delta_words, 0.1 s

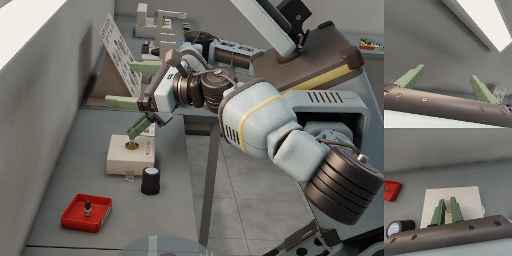R -115 600 1386, -68 72 -16, -23 0 97, 14. L -108 343 1043, -92 13 36, 29 -36 89, 110. Camera 698, 3 38 92, 100 -9 0

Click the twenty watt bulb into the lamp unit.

R right 1 down 3 close 14 L right 0
